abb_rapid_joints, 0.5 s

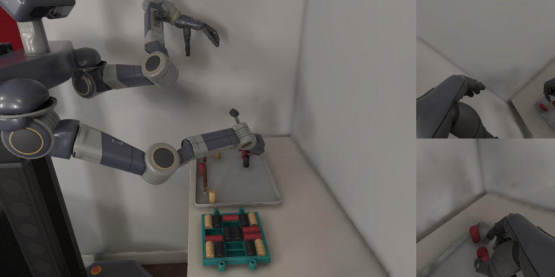R joints -11 68 -53 27 87 -43 6, 649 178 917, -26 62 -74, 92 38 0, 15, tips 15 25 125, 16 68 125, 7 43 74, -10 40 66, -21 39 59. L joints -22 105 43 98 -54 -115 -64, 489 305 1287, 31 8 -95, -95 12 -30, 96, tips 15 12 123, 21 -106 124, 4 -106 125, -13 -107 122, -28 -104 102. Torso joints 578. Base. Camera 464 -827 1471, 3 89 -45, 100 -5 -2
T_ROB_R: MoveAbsJ [-10.6,68.0,-53.4,27.1,86.7,-43.2,5.7], vmax, fine, tool0;
T_ROB_R: g_MoveTo 15.4;
T_ROB_R: Set_thumb [15.0,25.3,124.6];
T_ROB_R: Set_index [15.5,68.4,125.3];
T_ROB_R: Set_middle [6.6,43.2,74.0];
T_ROB_R: Set_ring [-9.6,40.1,65.7];
T_ROB_R: Set_little [-21.4,38.8,59.3];
T_ROB_L: MoveAbsJ [-22.1,104.7,42.9,98.4,-53.7,-115.3,-63.8], vmax, fine, tool0;
T_ROB_L: g_MoveTo 96.0;
T_ROB_L: Set_thumb [15.1,12.0,123.1];
T_ROB_L: Set_index [21.1,-105.7,124.2];
T_ROB_L: Set_middle [4.0,-106.2,125.3];
T_ROB_L: Set_ring [-12.5,-106.9,121.5];
T_ROB_L: Set_little [-28.1,-104.4,102.2];
Set_torso [577.9];
Set_base [0.0,0.0,0.0];

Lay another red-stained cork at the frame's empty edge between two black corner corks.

T_ROB_R: MoveAbsJ [-12.3,66.6,-51.3,23.4,88.1,-41.8,0.9], vmax, fine, tool0;
T_ROB_R: g_MoveTo 8.1;
T_ROB_R: Set_thumb [15.0,31.3,124.6];
T_ROB_R: Set_index [15.5,64.4,125.2];
T_ROB_R: Set_middle [5.8,43.4,73.7];
T_ROB_R: Set_ring [-9.5,40.0,65.4];
T_ROB_R: Set_little [-21.2,38.9,59.3];
Set_base [-0.1,0.1,0.0];
